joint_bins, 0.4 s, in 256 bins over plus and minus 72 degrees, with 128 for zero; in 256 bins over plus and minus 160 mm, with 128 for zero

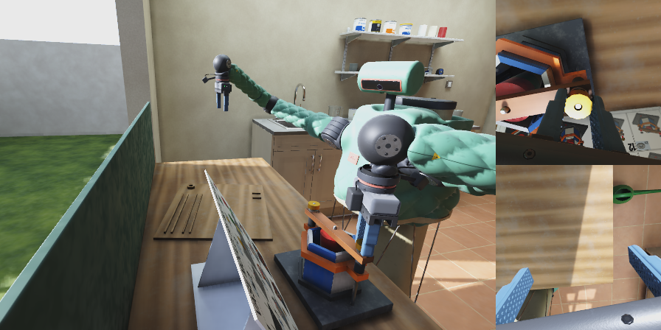R joints 132 80 -101 110 -72 116 -147, 568 -557 1175, 0 0 -100, 0 -100 0, 110. L joints 128 77 -113 120 104 -98 -166, 598 460 1034, 0 0 -100, 47 88 0, 27. Torso joints 531. Camera 991 786 1344, -37 -87 -32, -92 38 3

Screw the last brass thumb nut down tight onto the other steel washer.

128 128 128 128 128 128 128 255 128 128 128 128 128 128 128 97 128
